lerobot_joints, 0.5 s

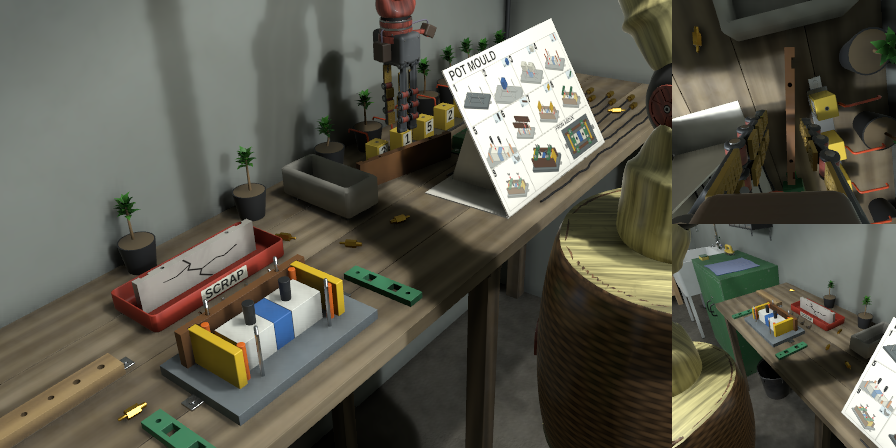R joints 44 37 22 68 1 53 -99, 541 -483 136, 0 1 -100, 82 -57 -1, 40. Torso joints 247. Camera 144 901 693, 32 -81 -49, -94 -33 -7
{"j1.pos": 43.8, "j2.pos": 36.6, "j3.pos": 22.5, "j4.pos": 68.4, "j5.pos": 0.9, "j6.pos": 52.6, "j7.pos": -99.4, "grip.pos": 31, "t1.pos": 246.6}

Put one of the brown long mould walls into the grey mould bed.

{"j1.pos": 47.8, "j2.pos": 39.4, "j3.pos": 21.1, "j4.pos": 65.0, "j5.pos": 0.1, "j6.pos": 54.2, "j7.pos": -101.5, "grip.pos": 31, "t1.pos": 246.6}
